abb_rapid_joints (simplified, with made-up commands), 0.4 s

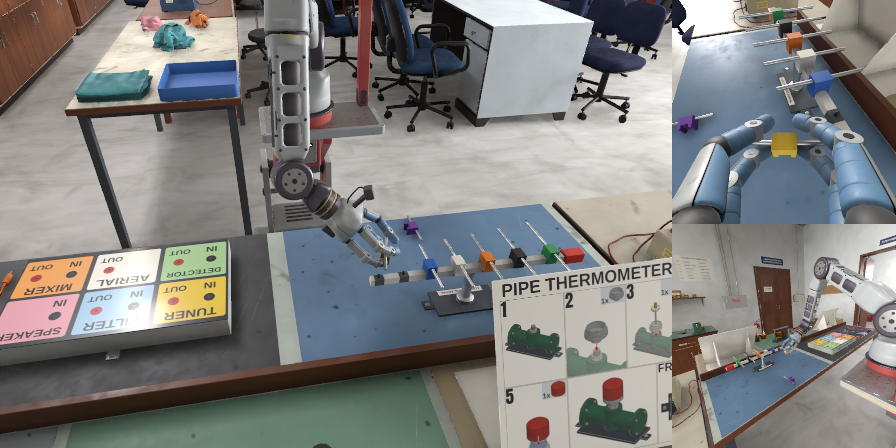R joints 9 51 108 77 51 -62, 771 99 62, 19 74 -65, 97 -26 0, 19, tips 18 -18 147, 18 17 147, -18 21 148, -18 -20 148. Torso joints 538. Base. Camera 1507 -142 681, -80 14 -59, 18 98 0
MoveAbsJ [9.4,50.8,108.1,77.5,51.0,-62.2], v10, fine, tool0;
g_MoveTo 19.0;
Set_thumb [18.4,-17.7,146.8];
Set_index [18.4,17.4,146.7];
Set_middle [-18.4,20.8,147.6];
Set_ring [-18.4,-20.2,147.7];
Set_torso [538.3];
Set_base [0.0,0.0,0.0];

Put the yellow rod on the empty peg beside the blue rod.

MoveAbsJ [7.3,53.6,89.0,59.1,61.8,-45.9], v200, fine, tool0;
g_MoveTo 19.4;
Set_thumb [18.4,-17.8,147.0];
Set_index [18.4,17.8,146.8];
Set_middle [-18.4,13.9,145.2];
Set_ring [-18.4,-14.1,145.7];
Set_base [0.0,-0.1,0.0];
